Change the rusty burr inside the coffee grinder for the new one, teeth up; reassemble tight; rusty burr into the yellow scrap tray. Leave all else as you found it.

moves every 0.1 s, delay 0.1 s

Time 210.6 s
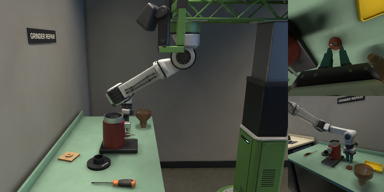C514 R470646616496600501510499599025e468569535

R502511506500499498500
R501504502500500499500
hold
R500500500
hold
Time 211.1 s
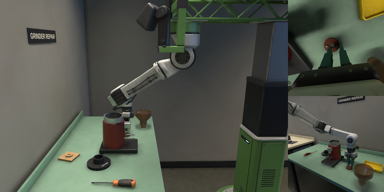C514 R471652618500600500509500600025e471572539

hold
R500506500
R500512500
R500513500
R500510500
hold
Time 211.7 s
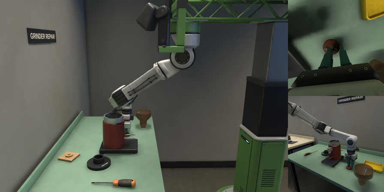C514 R471656619500600500509500600025e472573539

R500501500
R500500500
R500500500500500500475
hold
hold
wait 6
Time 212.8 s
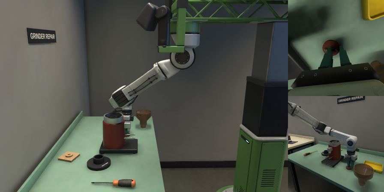C514 R471657618500600500509500600022e473574540

hold
hold
hold
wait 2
R500493500
R500484499500499500500
